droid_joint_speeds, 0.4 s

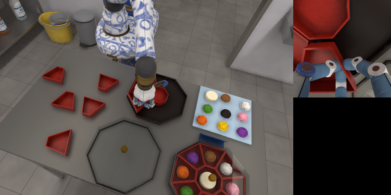R joints -48 46 -20 80 20 60 13, 497 320 54, -6 2 -100, 98 17 -5, 0, tips 0 -8 143, 8 5 144, -6 1 143. Torso joints 534. Base. Camera 929 418 757, -55 -11 -83, -30 95 7

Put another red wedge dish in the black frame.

[-0.02, 0.02, 0.02, 0.05, 0.01, -0.07, 0.01, 0.95, 0.000, 0.000, 0.000, 0.000, 0.000, 0.000, 0.000, 0.000, 0.000, 0.000, 0.000, 0.000, 0.000]
